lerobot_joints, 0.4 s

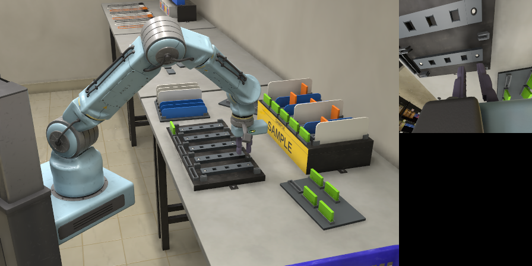R joints 71 42 46 106 -54 58 -81, 441 -311 86, 0 2 -100, 86 -51 -1, 20. Torso joints 468. Base. Camera -619 -1114 765, 67 61 -42, 67 -74 -1
{"j1.pos": 71.2, "j2.pos": 41.7, "j3.pos": 46.3, "j4.pos": 106.1, "j5.pos": -53.6, "j6.pos": 58.2, "j7.pos": -80.9, "grip.pos": 28, "t1.pos": 468.2, "forward.pos": 0.0, "left.pos": 0.0, "turn_left.pos": 0.0}

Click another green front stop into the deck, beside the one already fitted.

{"j1.pos": 75.0, "j2.pos": 48.1, "j3.pos": 43.1, "j4.pos": 90.7, "j5.pos": -55.5, "j6.pos": 66.6, "j7.pos": -98.5, "grip.pos": 28, "t1.pos": 467.4, "forward.pos": 0.0, "left.pos": 0.0, "turn_left.pos": 0.0}
